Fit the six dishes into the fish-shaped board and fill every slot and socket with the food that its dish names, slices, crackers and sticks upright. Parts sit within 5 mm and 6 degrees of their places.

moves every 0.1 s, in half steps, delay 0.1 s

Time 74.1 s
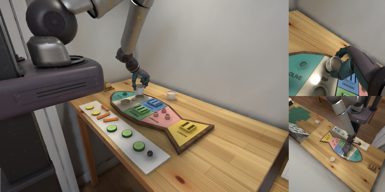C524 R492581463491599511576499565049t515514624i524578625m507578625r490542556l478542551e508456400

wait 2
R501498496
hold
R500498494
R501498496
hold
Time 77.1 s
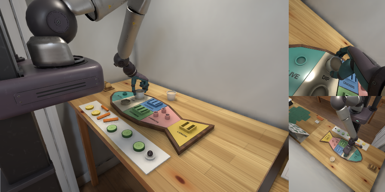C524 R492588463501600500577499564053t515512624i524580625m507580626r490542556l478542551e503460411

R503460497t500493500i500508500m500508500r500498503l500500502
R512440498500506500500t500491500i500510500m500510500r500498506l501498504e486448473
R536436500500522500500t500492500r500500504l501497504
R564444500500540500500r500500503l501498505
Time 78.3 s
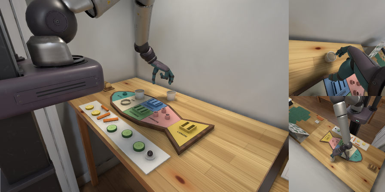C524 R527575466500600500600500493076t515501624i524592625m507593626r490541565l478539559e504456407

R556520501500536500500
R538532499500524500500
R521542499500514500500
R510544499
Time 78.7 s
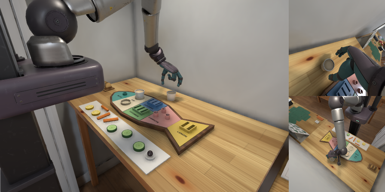C524 R538578467499600500595501469076t515501624i524592625m507593626r490541566l478539559e506464409

R502532499
hold
hold
hold
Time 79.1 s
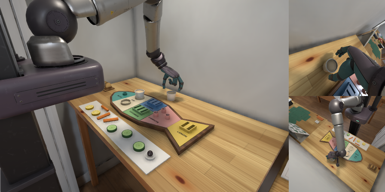C524 R540584467499600500594501466076t515501624i524592625m507593626r490541566l478539559e507469411

R499514496501500497500
R499530496
R499542496
R499540498t500501500
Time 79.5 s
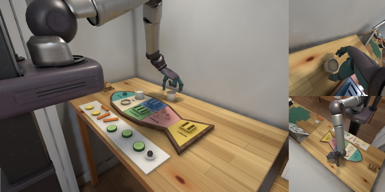C524 R540588467500600500594500466076t515501624i524592625m507593626r490541566l478539559e507471412

R499530498t500505500i499498500m500498499
R499518496i499496500m500496500
R501508497t500512500i500488500m500488500
R501504497t500512500i500488500m500488500
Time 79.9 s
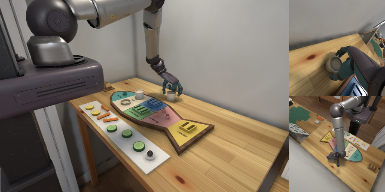C524 R539593467500600500594500466069t515505624i523589625m507590625r490541566l478539559e507475414

Rt500511500i500489500m500488500
Rt500502500i499500500m500499500
Rt500506500i500499500m500499500r500500498l501500499
Rt500512499i500497500m500497499r500500497l501500497
Ri500495499m499495498
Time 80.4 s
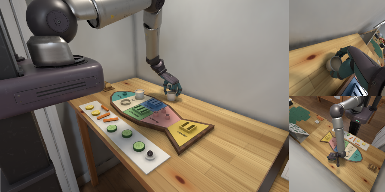C524 R540593467500600500594500466051t515514625i523580626m507581626r490541565l479539559e507476414

R499498496t501514498i499491499m499490498r500500497
R499492496r500500497l500500498
R499484496l500500498
R499462498t501515498m500492499r499500497l500501498
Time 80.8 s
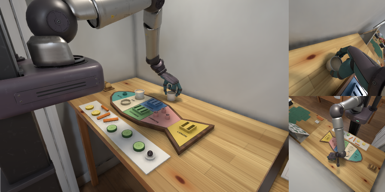C524 R539593467500600500594500466049t515515625i523579625m506579625r491540561l479539555e507476414

R497440497l501501498
R485414495r500501497l500501498
R466402487502500499500
R434412477504500499500
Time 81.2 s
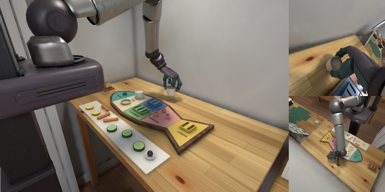C524 R539585466500600500594500466049t515515625i523579625m506579625r490541558l479540553e507469412

R408436467506500498500r499501499l500501498
R387464462506500498500
R380482460506500498500
R377494459506500498500r500501499
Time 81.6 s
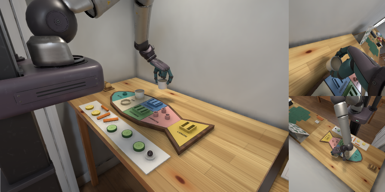C524 R522572461502600504594499466049t515515625i523579625m506579625r490542557l478542551e502455408

R377498459508500497500
R375498460508500497500
R375498460508500497500
R377500459506500498500
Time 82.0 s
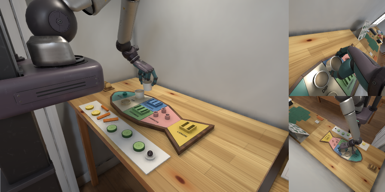C524 R503572456504600508594499466049t515515625i523579625m506579625r490543556l478542551e496450411

R379502459506500498500
R393506462506500500500
R410512469
R434520477504500501500t500515497m501493498e482526534
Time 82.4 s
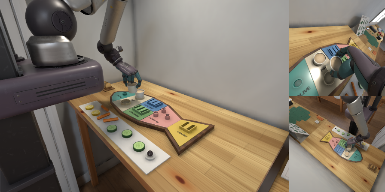C524 R481572449505599512594499466049t515515625i523579625m506579625r490543556l478542551e488449417

R453528483
R473534489
R487536492
R494526496
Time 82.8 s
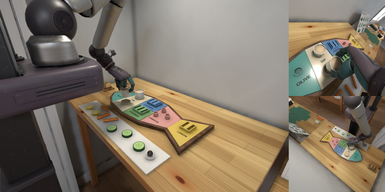C524 R473578446505599514594500466049t515515624i523579625m507579625r490543556l478542551e486453423

hold
hold
hold
R499510498
R499522498
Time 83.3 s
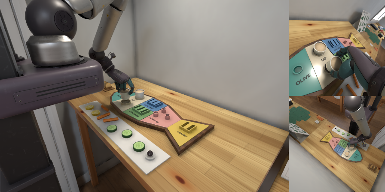C524 R472580446505599514594500466049t515515624i523579625m507579625r490543556l478542551e485456425

R499528496
R499524496
R497514492
R499506490497500499500
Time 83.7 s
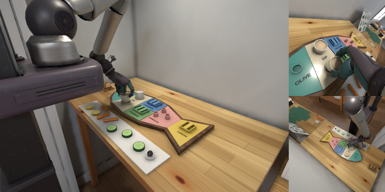C524 R472585446505599513594500466049t515515624i523579625m507579625r490543556l478542551e485460427

R500504494492500501500
R503506501487500505500
R503508508481500507500t502515498m500492498
R503510508479500507500
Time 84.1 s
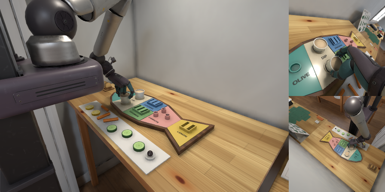C524 R472586446504599510594499466049t515515624i523579625m507579625r490543556l478542551e485462428

R502508506
R501508502
hold
hold
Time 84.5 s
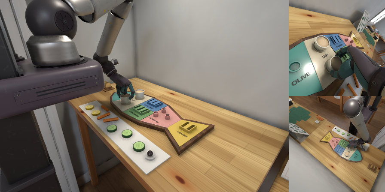C524 R472588447501600500594499466049t516515624i523579625m507579625r490543556l478542551e486464428

hold
Rt500511499i499495500m500494499
R499496498t500504500i500498500m500498500
R499494498t500499500i500501500m500501500
R499492496t500497500i500503500m500503500
R501488496t500495500i500505500m500505500
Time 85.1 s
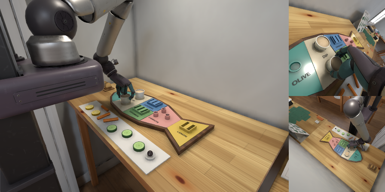C524 R472588447501600500594499466052t515513624i524580626m507580625r490543556l478542551e486464428

R501480496t500485500i500516500m500516500r500500503l500499504
R501462497t500487500i500513500m500513500r500499504l500499503
R499446498t500492500m500508500r500498507l501498506
R499438498r500499504l500500503
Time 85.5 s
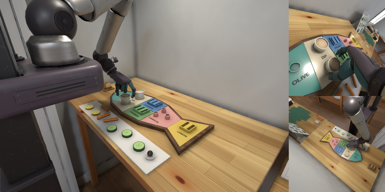C524 R472584447501600500594499466079t515500624i524594626m507594625r490542559l478541554e486461427

R499442496r500501503l500500503
R499460496r500500502l500500502
Rr500500502
R501494497
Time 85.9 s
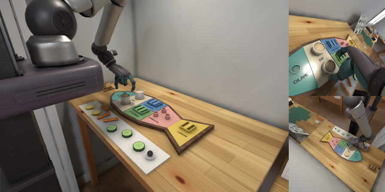C524 R472575447501600501594499466080t515499624i524595626m507595626r490541564l478540558e486453422

R501498497r500500501l501500501
Rr500499501
hold
Rt500499500i499501500m499494499
Rt500495500i497505500m498473491
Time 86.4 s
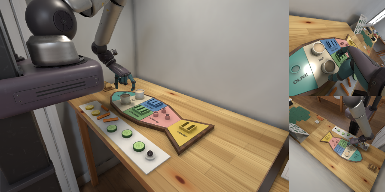C524 R472575447501600500594499466080t515499624i524595626m507594626r490540565l479540559e486453422

Rt500492499i494509499m498458474
Rt500491499i493509498m500459460r500500501l500499501
Rt500493499m503476460
hold
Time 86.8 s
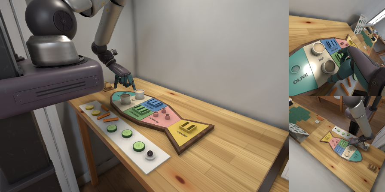C524 R472575447501600500594499466071t515490624i517605624m506548592r490540566l479539559e486453422

hold
Rm500500497
R498500501t500505501i500495501
R489500517500492500500t500516501i500489501
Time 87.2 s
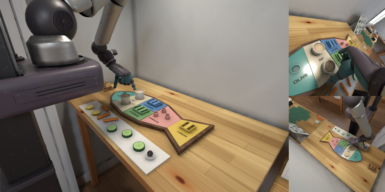C524 R472575447501600500594499466071t515488623i516605624m507543575r490540566l479539560e486453422

R477500536500482500500t500516501i500488501
R461502563500468500500t500513500i500490499
R449504582500460500500i499490500
R442504598500452500500t499505500i499495500
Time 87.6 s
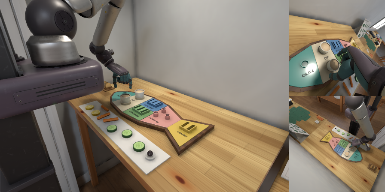C524 R468575454501600500598499478046t515505624i516590625m506544575r490540566l479539560e484454424

R437504603501450502500t500505500i500497500m500500499
R436504606501448502500t500509500i501495500m500500498r500500498l500500499
R436504606501448502500t500503500i500497500m500500499r500500499
R436506606500448500500t500498500i500499500l501500500
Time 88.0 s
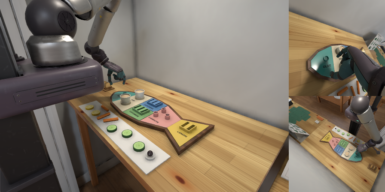C524 R457576473500600500600500508036t515513624i515584625m506544573r490540565l478539559e476458431

R436504606502448499500m500500501r500500501
R436504606502448499500l500500501
R438504605503448501500i500501500e471536525
R439506603501450502500
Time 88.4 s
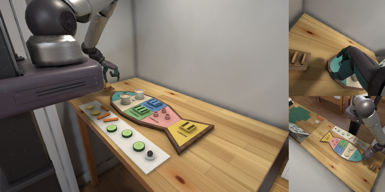C524 R446577492501600500592500539039t515509624i515584625m506544574r490540566l479539560e469463436

R442506598503454501500
R451510581503460501500
R462514565502468499500
R476526540502478499500
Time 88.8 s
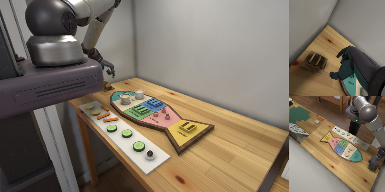C524 R436579508500600500579500562040t515509624i515584625m506544574r490540566l478539560e464469440

R485532522
R493526509501494502500
hold
hold
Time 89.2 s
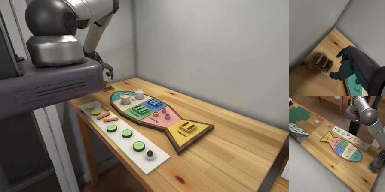C524 R434584513500600500574500568040t515509624i515584625m506544574r490540566l478539560e462475443

hold
R501514497502502499500
R499530498
R499540498
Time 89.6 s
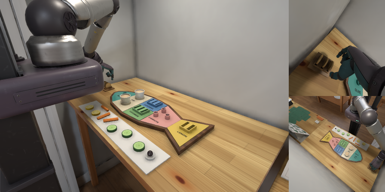C524 R434585513500600500574500567040t515509624i515584625m506544574r490540566l478539560e462475443

R499538498t500501500
R501528497t500505500i500495500m500500499r500500499l501500499
R501518497m499500500r499500500l501500500
R501508497t500511500i500488500m499500500r499500500
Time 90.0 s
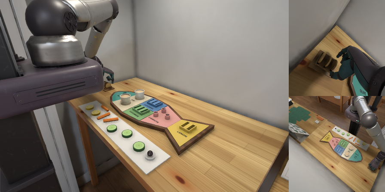C524 R434592513500600500574500567036t515512624i515582625m506544574r490540566l479539560e460480444

R501504496t500511500i500488500m500500501r500500501
R499502496t500510500i500493500
Rt500498500i500499500
Rt500501499i500495499m500500499r500500499l500500499
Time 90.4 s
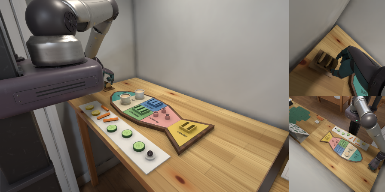C524 R434593513500600501574499567023t515520625i515574626m506544574r490540567l479539560e460481445

Rt501505499i501491498m500500497r500500497l500500497
Rl501500497
Rt501508499i501492499m500500497r500500497
R501492496t500508499m500500497r500500497l501501497
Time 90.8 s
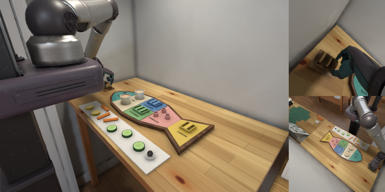C524 R434593513500600500574499567023t515519624i515571625m506544572r490540564l479539557e460481445

R501484496m500500497
R501476497t500508499i500492499m500500497r500500497
R499466498t500509499m500500497r500500497l500500498
R501448497
